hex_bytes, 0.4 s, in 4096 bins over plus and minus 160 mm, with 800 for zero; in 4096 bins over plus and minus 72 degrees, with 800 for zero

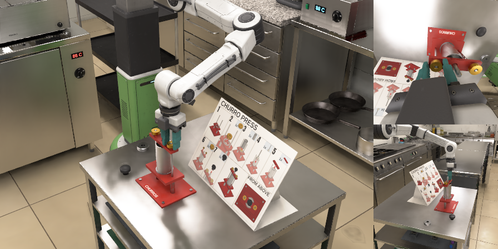R -61 904 1324, 0 100 0, -78 0 62, 36. Base. Camera 1949, -1 53 85, 100 1 0

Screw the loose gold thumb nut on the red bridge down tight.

7FA8058017FF7FF7F9D06800800800
